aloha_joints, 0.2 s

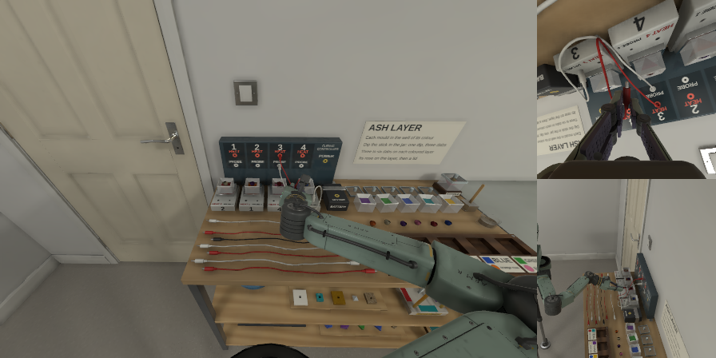R joints 79 97 -94 139 21 -66 -73, 765 -85 924, 93 -12 -35, 23 93 28, 10. Torso joints 598. Base. Camera 243 2 1343, 81 1 -59, 2 -100 0
[1.385, 1.685, -1.633, 2.433, 0.366, -1.157, -1.281, 0.09, 0.598, 0.000, 0.000, 0.000]

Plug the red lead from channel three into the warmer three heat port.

[1.419, 1.624, -1.808, 2.409, -0.051, -1.117, -1.325, 0.00, 0.598, 0.000, 0.000, 0.000]
